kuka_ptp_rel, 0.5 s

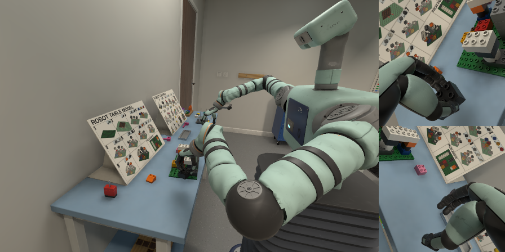R joints 27 100 -35 118 97 -40 19, 438 -370 132, 0 0 -100, 91 42 0, 45, tips 12 10 104, 18 68 105, 3 68 105. L joints 59 51 -58 120 66 -86 81, 469 98 95, 0 0 -100, -92 39 0, 26, tips 13 -20 104, 17 -58 105, 4 -58 105. Torso joints 256. Base. Camera 354 668 483, 18 -92 -33, -98 -21 5

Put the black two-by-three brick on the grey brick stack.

R: PTP_REL {A1 0.00, A2 0.02, A3 0.00, A4 0.04, A5 -0.03, A6 0.01, A7 0.05}
L: PTP_REL {A1 6.21, A2 -2.97, A3 0.86, A4 -3.73, A5 10.64, A6 6.70, A7 -21.19}
L: GRIP(11.1)
